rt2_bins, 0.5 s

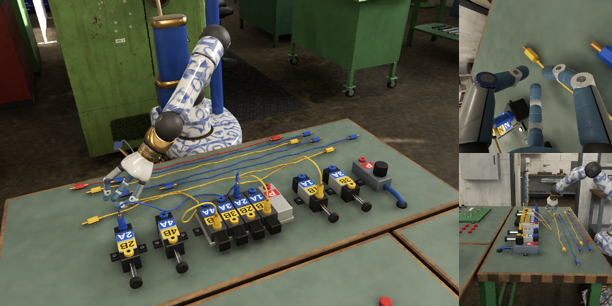R 502 -366 56, 7 -72 -69, -6 69 -72, 22, tips 0 -19 147, 16 10 147, -16 10 147. Base. Camera 1383 -368 701, -79 31 -53, 39 92 -3

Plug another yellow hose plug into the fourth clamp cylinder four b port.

0 130 101 110 128 128 130 215 128 128 128 128 128 128 128 128 128 128 128 128
